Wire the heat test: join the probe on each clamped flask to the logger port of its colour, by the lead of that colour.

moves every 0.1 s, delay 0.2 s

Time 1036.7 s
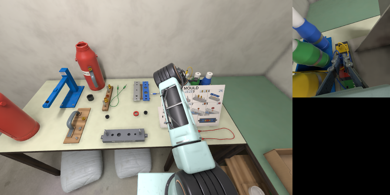C547 R591674420563577509509505401013e517576345 E500547

R500518500
R500520500
R501519500
R501515499
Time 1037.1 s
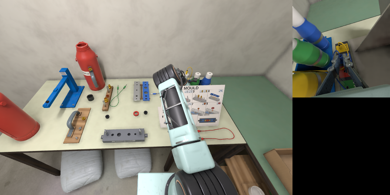C547 R591675421564576510509505401013e517578346 E500547

R501518499
R501520500
R501502501499500501500
R501500501499500502500
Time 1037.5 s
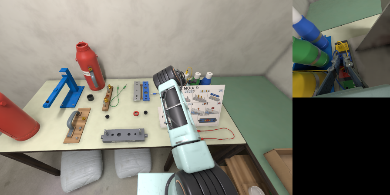C547 R591678421564576510509505401013e517579346 E500547

hold
hold
hold
hold
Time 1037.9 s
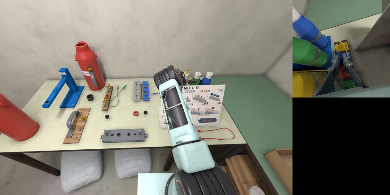C547 R591678420563577508509504400013e517578345 E500547

R501498500501500501500
R501496500
hold
hold
